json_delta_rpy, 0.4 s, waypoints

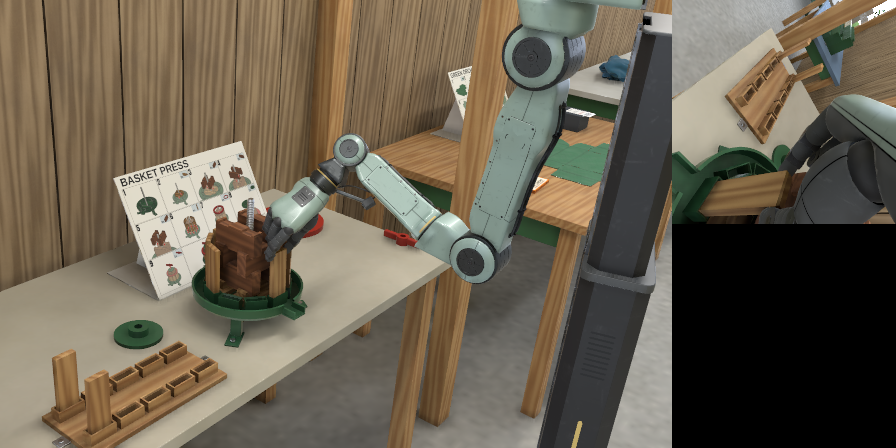R 547 16 193, 40 -11 -91, 29 96 2, 19, tips 20 31 148, 20 85 150, 8 54 76, -13 52 67. Base. Camera -31 1373 930, 29 -86 -41, -93 -35 8

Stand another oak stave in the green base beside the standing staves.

{"arm": {"position": {"x": 0.0, "y": 0.0, "z": -7.1}, "rotation": {"roll": 0.0, "pitch": -0.1, "yaw": 0.0}, "grip": 0.03, "thumb": {"thumb_x": 0.8, "thumb_y": 11.4, "thumb_z": -2.1}, "index": {"index_x": 1.5, "index_y": -12.1, "index_z": -2.3}, "middle": {"middle_x": 0.0, "middle_y": -0.8, "middle_z": 0.7}, "ring": {"ring_x": 0.0, "ring_y": 0.1, "ring_z": 0.0}}, "base": {"forward": -0.4, "left": 0.0, "turn_left": 0.0}}
